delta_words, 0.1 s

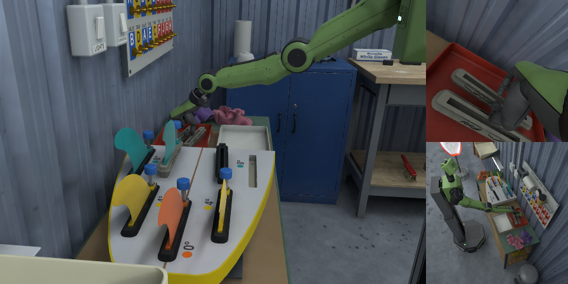R -100 456 1214, 5 100 4, -96 4 28, 6, tips 17 32 107, 18 61 108, 7 45 63, -10 43 55. Base. Camera 485, 0 36 93, 100 -1 0

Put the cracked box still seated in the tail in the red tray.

R right 1 away 1 close 6t500503499i500496498m500500500r500500500 B500500500
